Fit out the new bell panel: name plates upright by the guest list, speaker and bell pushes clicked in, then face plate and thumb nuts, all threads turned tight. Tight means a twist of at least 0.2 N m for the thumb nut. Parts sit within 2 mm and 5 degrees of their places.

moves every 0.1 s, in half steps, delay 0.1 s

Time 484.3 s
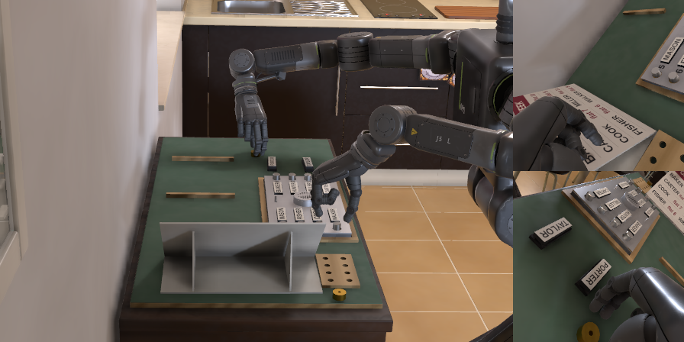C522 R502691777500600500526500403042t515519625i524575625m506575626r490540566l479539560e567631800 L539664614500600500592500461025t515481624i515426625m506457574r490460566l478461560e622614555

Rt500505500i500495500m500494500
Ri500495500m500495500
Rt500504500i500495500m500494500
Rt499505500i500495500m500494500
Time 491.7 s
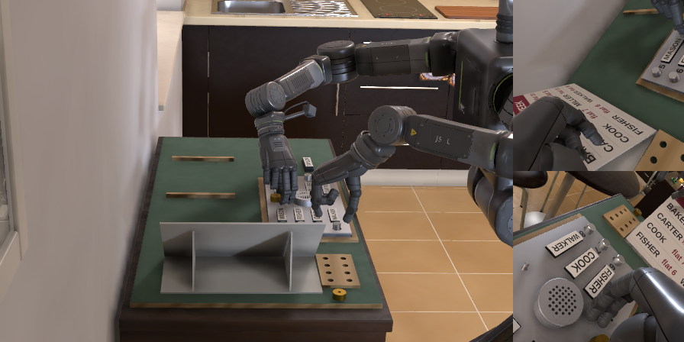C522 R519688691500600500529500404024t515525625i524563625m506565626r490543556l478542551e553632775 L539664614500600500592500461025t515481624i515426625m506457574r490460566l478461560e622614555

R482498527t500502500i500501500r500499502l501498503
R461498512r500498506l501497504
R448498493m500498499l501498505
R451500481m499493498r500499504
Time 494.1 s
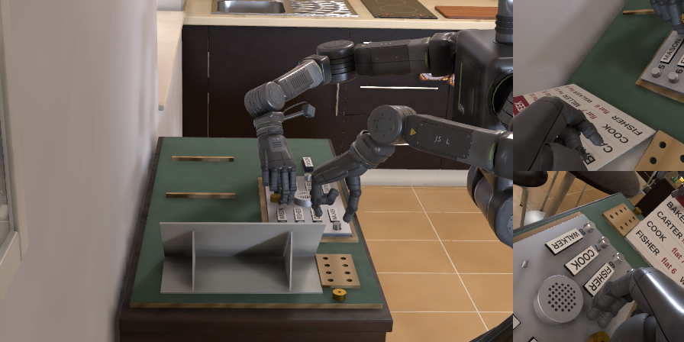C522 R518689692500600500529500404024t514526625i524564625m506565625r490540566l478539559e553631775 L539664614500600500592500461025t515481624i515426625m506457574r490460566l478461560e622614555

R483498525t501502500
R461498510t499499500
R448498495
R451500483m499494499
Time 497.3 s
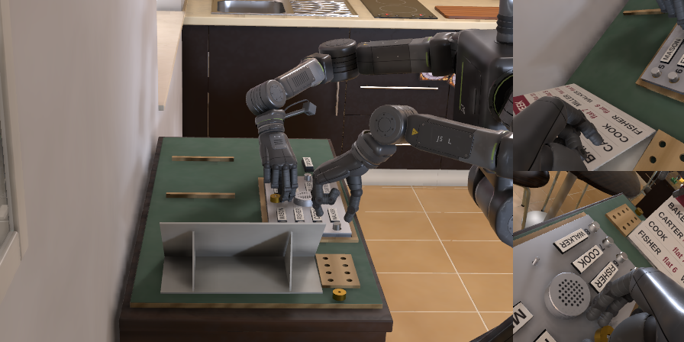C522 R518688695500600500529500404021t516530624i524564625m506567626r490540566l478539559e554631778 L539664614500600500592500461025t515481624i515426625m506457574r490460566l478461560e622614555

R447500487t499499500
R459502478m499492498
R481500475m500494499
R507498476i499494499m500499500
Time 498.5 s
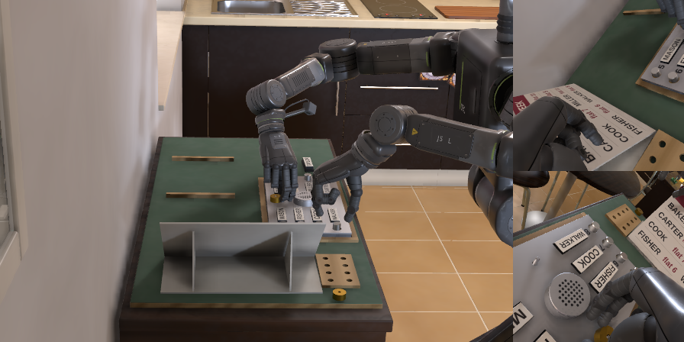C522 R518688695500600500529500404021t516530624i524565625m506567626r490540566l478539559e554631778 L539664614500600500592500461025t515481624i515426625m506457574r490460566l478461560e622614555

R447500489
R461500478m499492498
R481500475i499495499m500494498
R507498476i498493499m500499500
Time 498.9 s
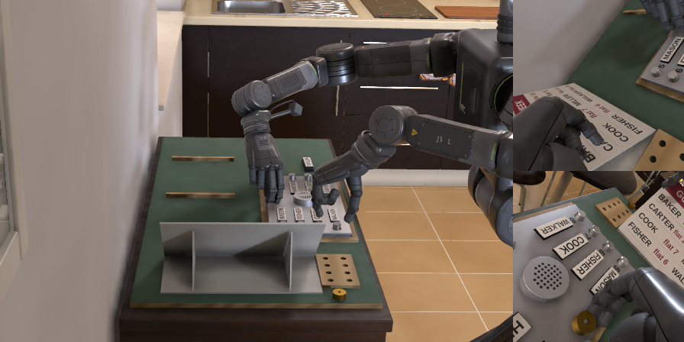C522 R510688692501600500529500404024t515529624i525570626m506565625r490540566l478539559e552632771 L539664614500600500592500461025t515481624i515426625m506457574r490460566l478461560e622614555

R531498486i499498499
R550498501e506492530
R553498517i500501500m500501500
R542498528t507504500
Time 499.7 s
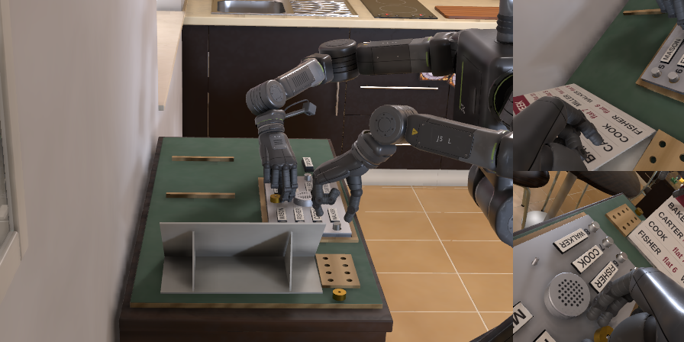C522 R518688695500600500529500404021t517530624i523565625m506567626r490540566l478539559e554631778 L539664614500600500592500461025t515481624i515426625m506457574r490460566l478461560e622614555

R447500489
R459502478m499492498
R481500475m500494498
R507498476i499493499m500499500e495494484
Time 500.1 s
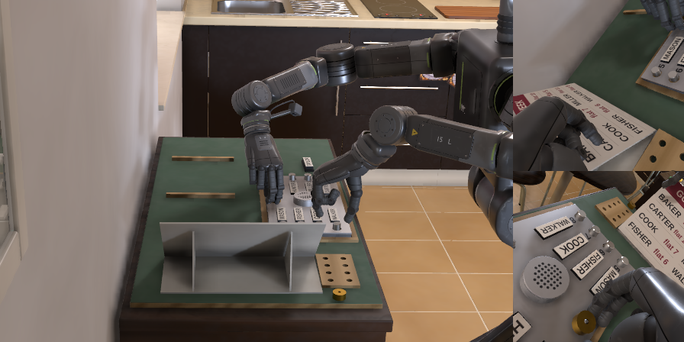C522 R510689692500600500529500404022t515529625i524568626m506565625r490540566l478539559e552632771 L539664614500600500592500461025t515481624i515426625m506457574r490460566l478461560e622614555

R531496486i500498500e500492506
R550496501e506494530
R553498517e512498543
R542498528t507505499i500501500e514498543
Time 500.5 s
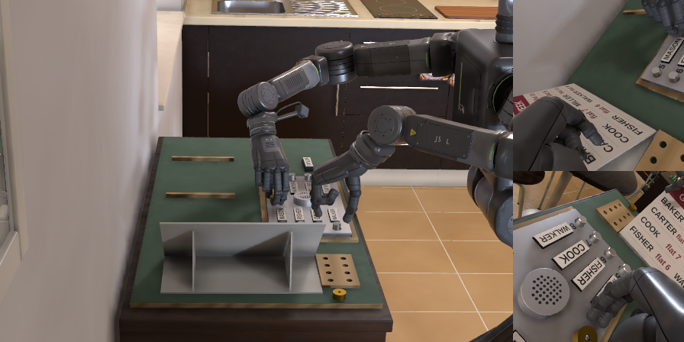C522 R515688690499600500529500404027t508523625i523564625m506564625r490540566l478539559e552631771 L538664614500600500592500461025t515481624i515426625m506457574r490460566l478461560e622614555

R520498529t508509499
R492498530t503504499
R471500518t500501500
R452498503t499499500
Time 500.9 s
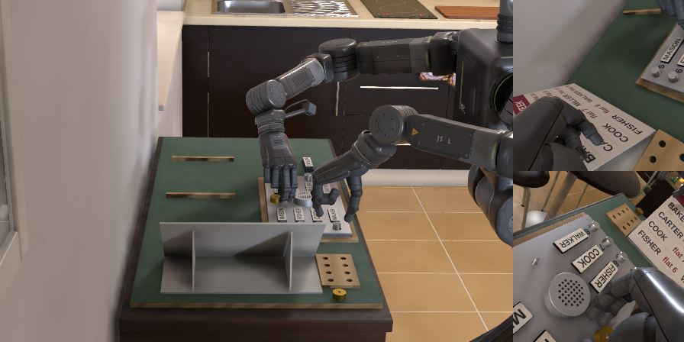C522 R518688695500600500529500404021t517530624i523565625m507567626r490540566l478539559e554631778 L539664614500600500592500461025t515481624i515426625m506457574r490460566l478461560e622614555

R448500495
R466500496t499499500m499491497
R484500503i499494499
Ri499491498m500499499
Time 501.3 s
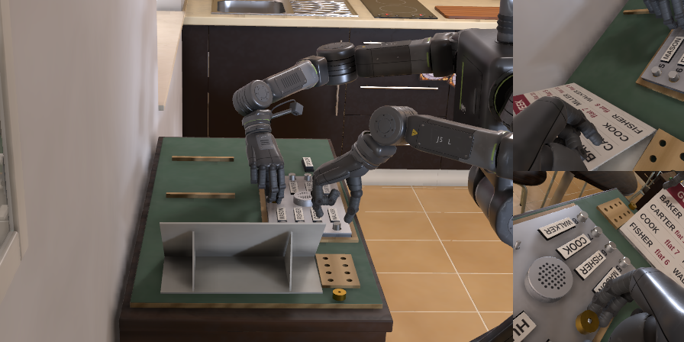C522 R511688693501600500530500404024t515529624i525572627m506564625r490540566l478539559e552632772 L539664614500600500592500461025t515481624i515426625m506457574r490460566l478461560e622614555

Ri498489498m500501501
Ri498488497
R494498494i498486497
R491498481i498485497
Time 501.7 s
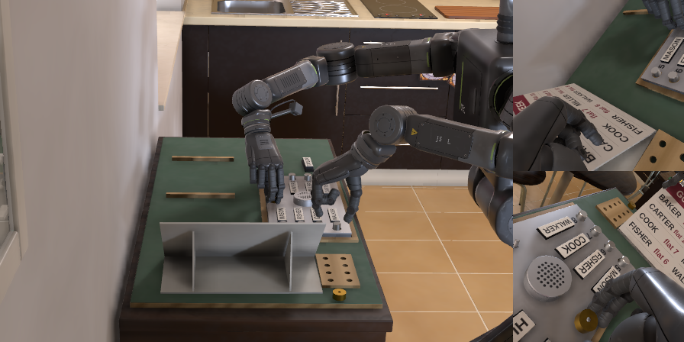C522 R511688693500600500529500404024t515529624i525572627m506565625r490540566l478539559e552632772 L539664614500600500592500461025t515481624i515426625m506457574r490460566l478461560e622614555

R501498476i498485497
R517498479
R538498494e503492518
R553498511i500501500
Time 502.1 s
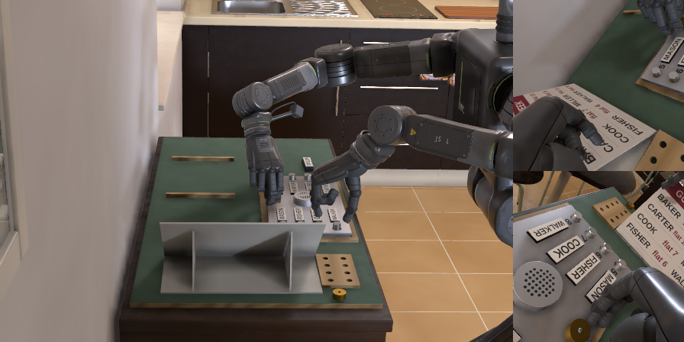C522 R511689689500600500529500404018t515529624i523557624m506565626r490540566l478539559e551632769 L538664614500600500592500461025t515481624i515426625m506457574r490460566l478461560e622614555

R551498525i501507502
R534498530t508507500i501508502
R506498528t505508499
R483498525t501502500
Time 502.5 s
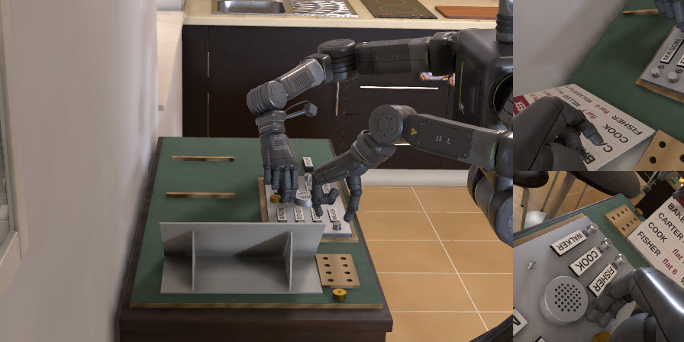C522 R519688693500600500529500404021t515528624i524563625m506565626r490540566l478539559e553631777 L539664614500600500592500461025t515481624i515426625m506457574r490460566l478461560e622614555

R461498510
R446498495t499499500m500498499
R451500481m499493498
R469500476m499492497
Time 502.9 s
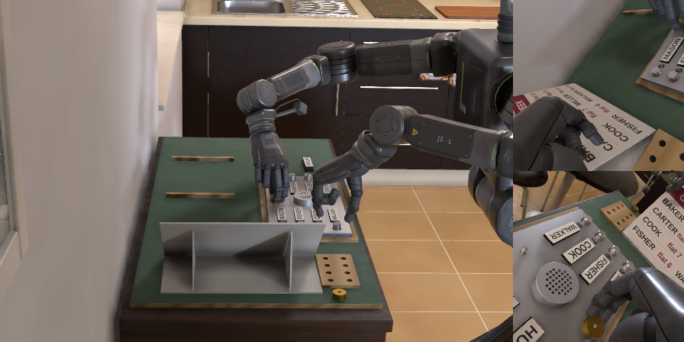C522 R512688693501600500530500405025t516529624i525570626m507568626r490540566l478539559e553632774 L539664614500600500592500461025t515481624i515426625m506457574r490460566l478461560e622614555

R495500476m500498499e493492478
R519498479i499496499
R540496492i500499500m500501501
R554496509
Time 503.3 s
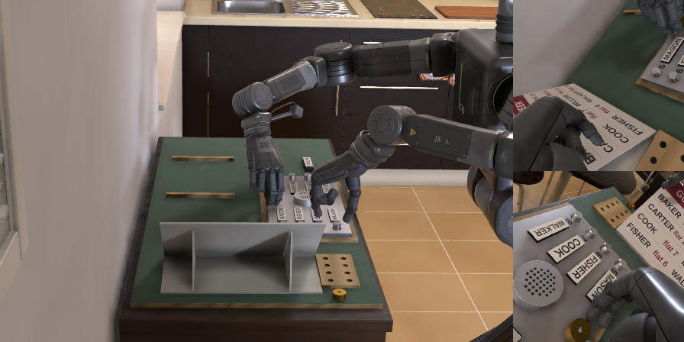C522 R511689689500600500529500404021t514528624i524564625m506564625r490540566l478539559e551631769 L538664614500600500592500461025t515481624i515426625m506457574r490460566l478461560e622614555

R549498525i500501500
R534498530t508507500
R506498530t506509499
R483498525t501502500
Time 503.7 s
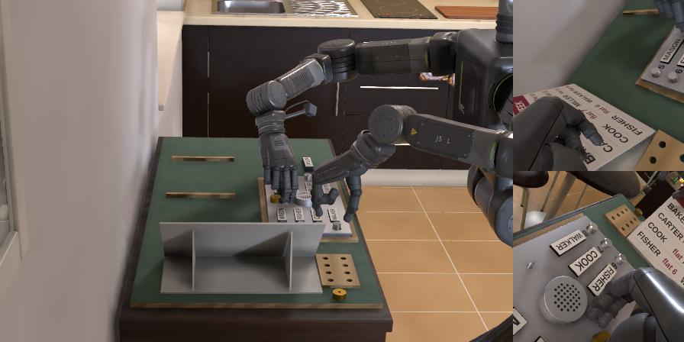C522 R518688692500600500529500404023t515527625i524565625m506564626r490540566l478539559e553631776 L539664614500600500592500461025t515481624i515426625m506457574r490460566l478461560e622614555

R461500510
R446500495m500498499
R451500483t499499500m499494498
R469500476m499492498e488494459
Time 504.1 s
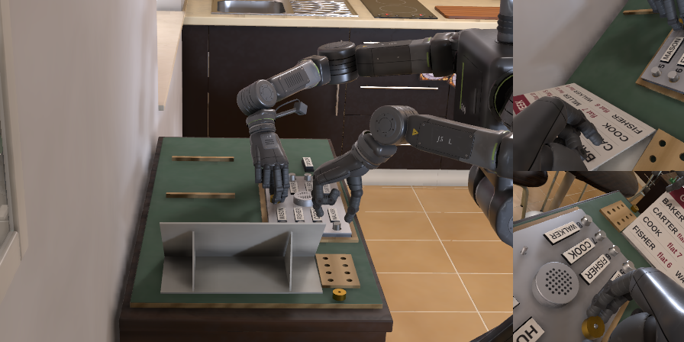C522 R512688693501600500530500405025t516530625i525570626m507568626r490540566l478539559e553632774 L539664614500600500592500461025t515481624i515426625m506457574r490460566l478461560e622614555

R495498476i499493499m500498499
R519498477
R542498492i500499500m500501500
R556498509
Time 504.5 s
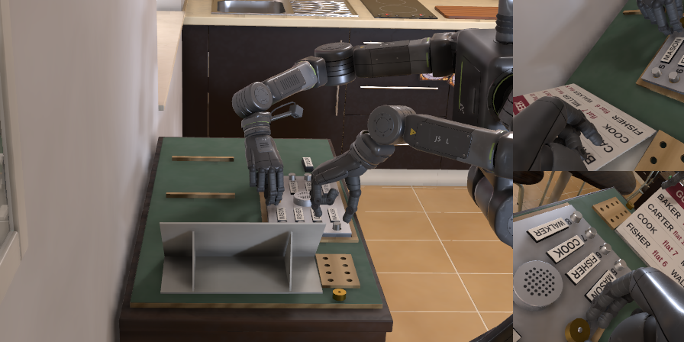C522 R511689689500600500529500404021t514528625i524564625m506564625r490540566l478539559e551631769 L538664614500600500592500461025t515481624i515426625m506457574r490460566l478461560e622614555

R549498525
R534498530t509507499
R506496530t506509499
R482498527t501503500
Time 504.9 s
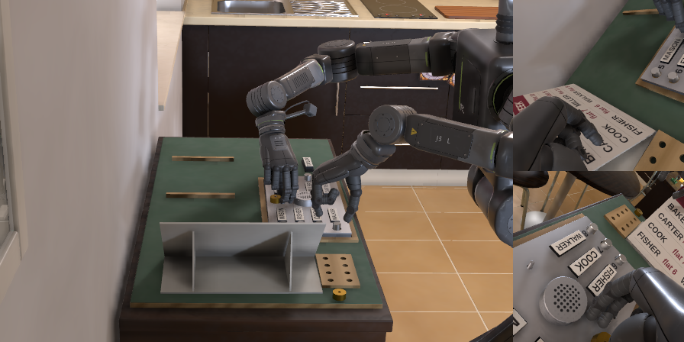C522 R519688692500600500529500404023t514527625i524564625m506564625r490540566l478539559e553631776 L539664614500600500592500461025t515481624i515426625m506457574r490460566l478461560e622614555

R459500512t499500500e493496482
R446500495
R451500483
R469500476m500492498
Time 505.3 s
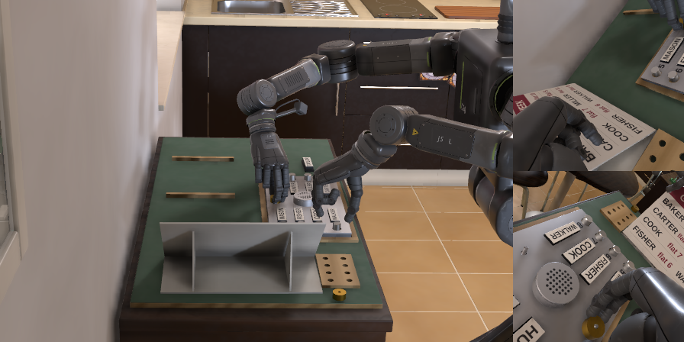C522 R512688693501600500530500405025t515529624i525569626m506568626r490540566l478539559e552631774 L539664614500600500592500461025t515481624i515426625m506457574r490460566l478461560e622614555

R495500476m500497499
R519498477i499495499m501500500
R542496492i500499499m500501500
R554496509
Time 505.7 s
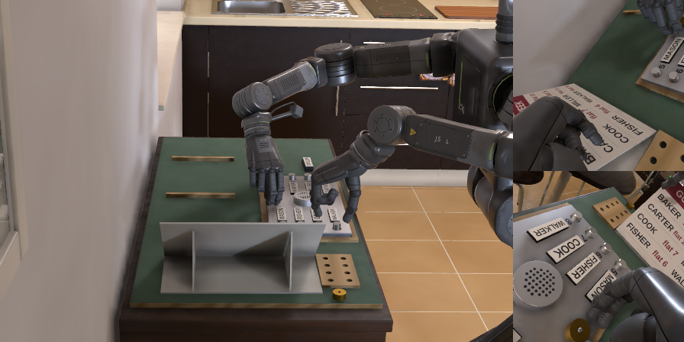C522 R511689689500600500529500404021t514528624i524564625m507564625r490540566l478539559e551632769 L538664614500600500592500461025t515481624i515426625m506457574r490460566l478461560e622614555

R537498520i500501500e508494535
R513498521t509507500
R491498512t508509499
R484498503t504506499
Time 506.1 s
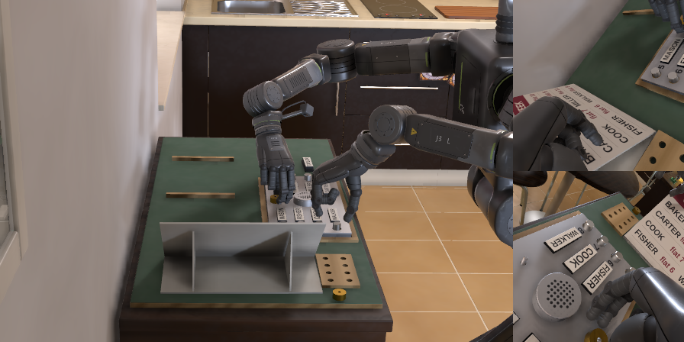C522 R516688692500600500529500404022t515527625i524565625m506564625r490540566l478539559e552631775 L539664614500600500592500461025t515481624i515426625m506457574r490460566l478461560e622614555

R488500499t500502499
Rt498501500
Rt496501500
hold
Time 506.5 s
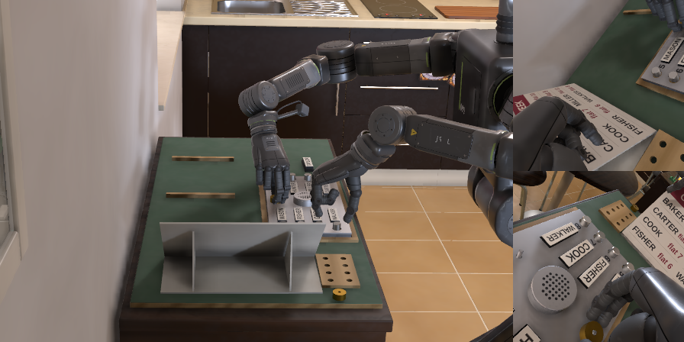C522 R514689692500600500529500404021t518529624i524565625m506565625r490540566l478539559e552631773 L539664614500600500592500461025t515481624i515426625m506457574r490460566l478461560e622614555

Rt497501500
Rt498501500i500496500m500496500
R500496500
Ri500496500m500496500
Rt499501499i500496500m500501500
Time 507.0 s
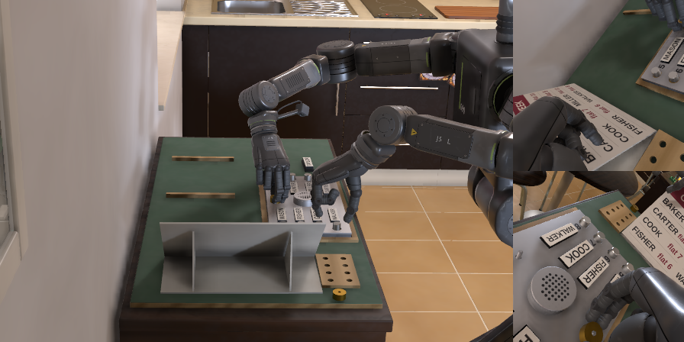C522 R514688692500600500529500404020t516527625i524561625m506562625r490540566l478539559e552631773 L539664614500600500592500461025t515481624i515426625m506457574r490460566l478461560e622614555

Ri500495500m500501500
Rt500512497i499497499m500495498
Rt501523493i498492496m499490496r500500497l501500498
Rt501521494i498493497
R502498500500502500500t501520494i499492497r500500497l501501497
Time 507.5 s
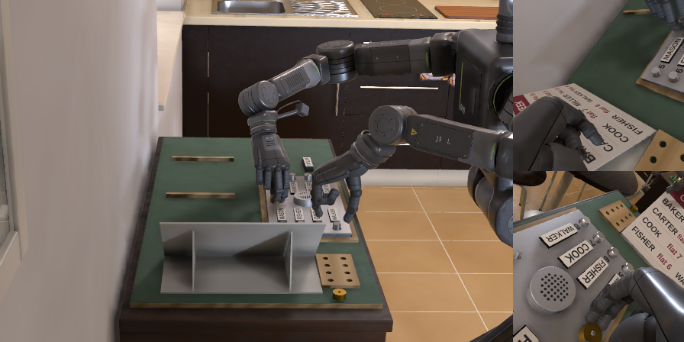C522 R514688692500600500529500404017t516529624i524560625m506561625r490540565l479539559e552631773 L539664614500600500592500461025t515481624i515426625m506457574r490460566l478461560e622614555

R502498500498508500500t501522493i498490496m500491496r500500497
R502498500498518500500t501525492i498489496m500489496r500500497l500500498
R500498500500536500500t501528490i498488496m500488495r500500497l500500498
R500498500500550500500t502529489r500500497l500500498
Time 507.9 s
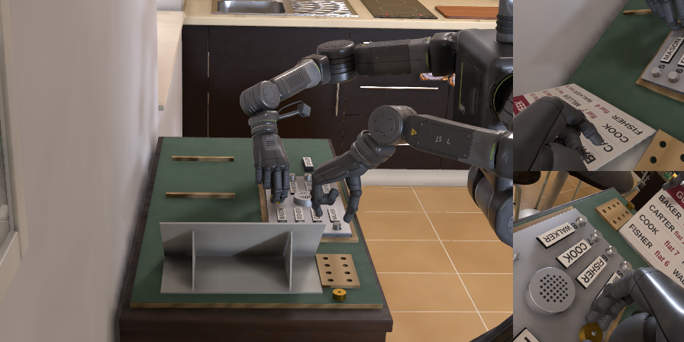C522 R514688692500600499524499403016t516529624i523560625m506561625r490540561l479540556e553631775 L539664614500600500592500461025t515481624i515426625m506457574r490460566l478461560e622614555

R498498500500560502500m499487494l500501498e510472537
R498498500500562502500r500501498l500501498
R498498502500560500500
R498498502498556500500t506529489r499501498l500501498
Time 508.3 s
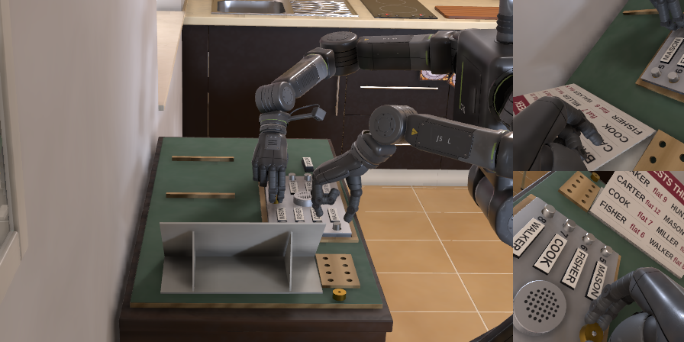C522 R514688692500600500488500401015t514530624i524558625m506561625r491540558l479541553e554627781 L539664614500600500592500461025t515481624i515426625m506457574r490460566l478461560e622614555

R496498502498552500500
R496498502500550500500e500472504
R498498502500546500500r500502499
R498498504500542502500
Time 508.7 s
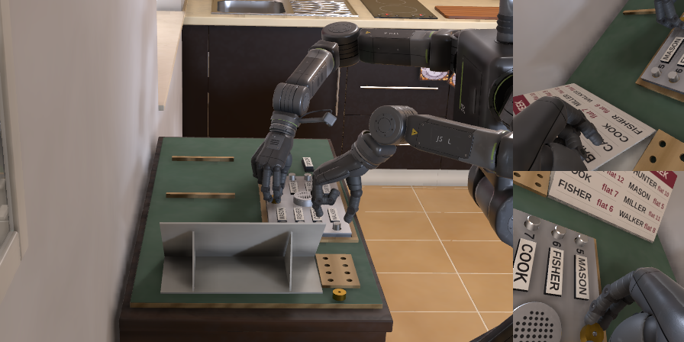C522 R514688691500600500458500409015t513530624i524558625m506561625r490541557l478542551e555621783 L539664614500600500592500461025t515481624i515426625m506457574r490460566l478461560e622614555

R496498504500540500500
R496498504500534500500t508529489m500485493
R498498504500526500500
R498498504500518502500
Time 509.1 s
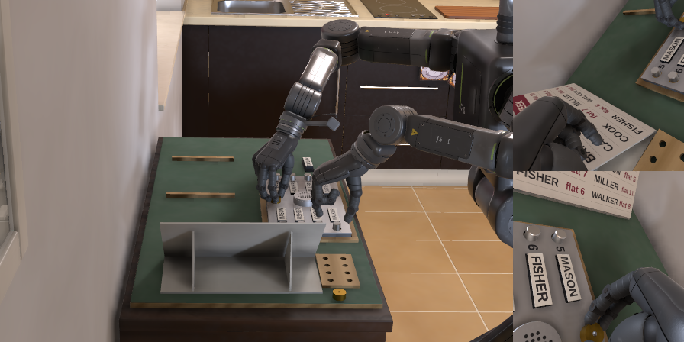C522 R514688691500600500433500426015t514530624i524558625m506561625r490542556l478542551e555621782 L539664614500600500592500461025t515481624i515426625m506457574r490460566l478461560e622614555

R498498504500514500500e498496496
R498498504500512500500
R498498504500512500500
R498498504500518500500
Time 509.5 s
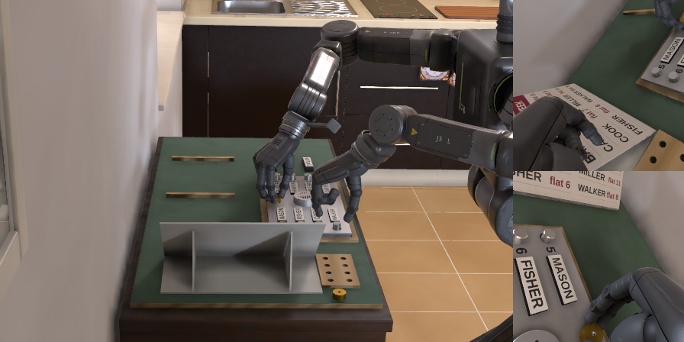C522 R514688691500600499426500433015t515530624i524558625m508561625r490542556l478542551e554621782 L539664614500600500592500461025t515481624i515426625m506457574r490460566l478461560e622614555

R498498504500526500500t507529489
R498498504500534500500
R498498504500536502500
R498498504500532502500
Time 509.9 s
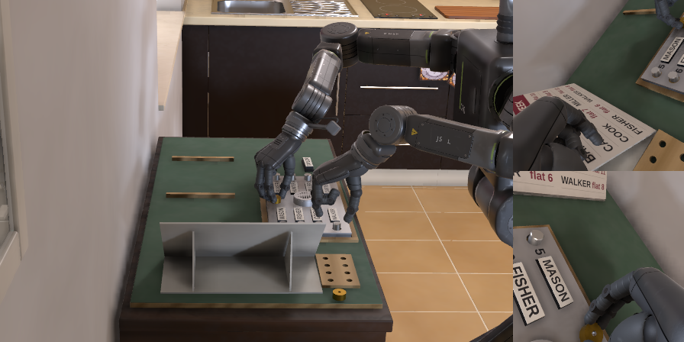C522 R514688691500600499416500445015t515530624i524558625m508561625r490542556l478542551e554622781 L539664614500600500592500461025t515481624i515426625m506457574r490460566l478461560e622614555

R498498504500524500500t508529489
R498498506500518500500
R498498506502516500500
R498498506502514500500
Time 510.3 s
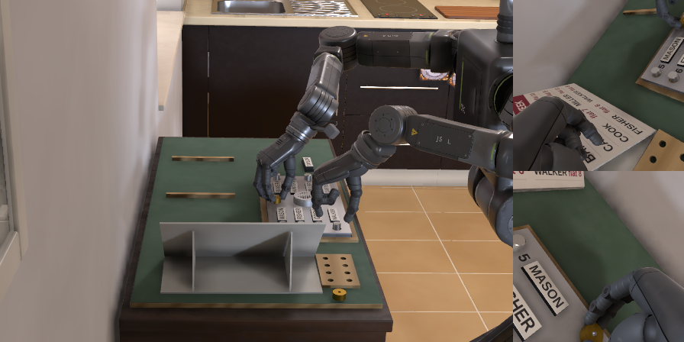C522 R514688691500600499408499460015t515530624i524558625m508561625r490542556l478542551e553624779 L539664614500600500592500461025t515481624i515426625m506457574r490460566l478461560e622614555

R498498506500514500500e496494492
R498498506500514500500
R498498506500514500500
R498498506502514500500
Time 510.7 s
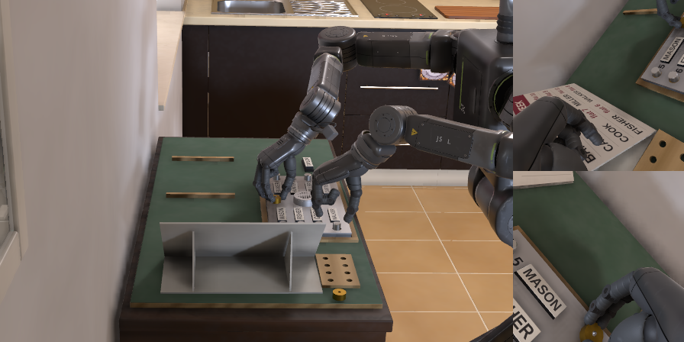C522 R514688691500600499405499468015t515530624i524558625m508562625r490542556l478542551e552624777 L539664614500600500592500461025t515481624i515426625m506457574r490460566l478461560e622614555

R498498506500514500500t509529488m497484492
R498498506500514500500
R498498506500514500500
R498498506502518500500
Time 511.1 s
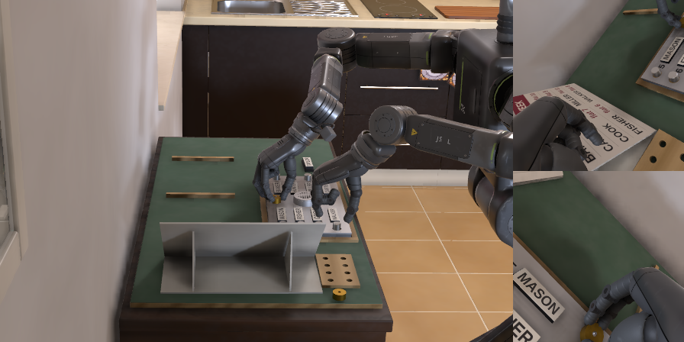C522 R514688691500600499403500475015t517530624i524558625m506561625r490542556l478542551e552624775 L539664614500600500592500461025t515481624i515426625m506457574r490460566l478461560e622614555

R498498506502526500500t506528489i497489495m501486493
R498498506500534500500
R498498506500538500500
R498498506500534500500
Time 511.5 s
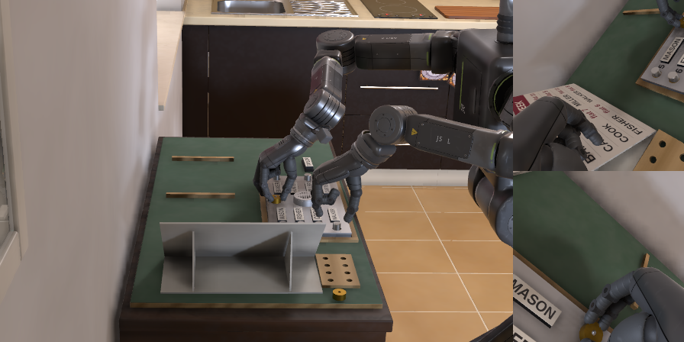C522 R514688692500600499400500490015t517530624i524558625m506561625r490542556l478542551e551626772 L539664614500600500592500461025t515481624i515426625m506457574r490460566l478461560e622614555

R498498506502526500500
R498498506502518500500
R500498506500514500500e497496488
R500498506500514500500
